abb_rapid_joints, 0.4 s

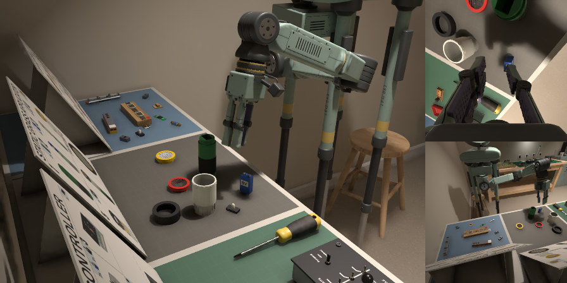R joints -98 98 65 90 -90 -99 64, 593 455 983, 24 16 -96, -81 -51 -29, 33. Torso joints 584. Camera 939 1224 1404, -31 -83 -45, -94 35 0
MoveAbsJ [-97.6,97.7,65.5,89.8,-90.0,-99.3,64.2], vmax, fine, tool0;
g_MoveTo 32.6;
Set_torso [583.7];

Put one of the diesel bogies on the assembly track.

MoveAbsJ [-83.5,98.4,71.4,54.0,-92.1,-105.4,81.1], vmax, fine, tool0;
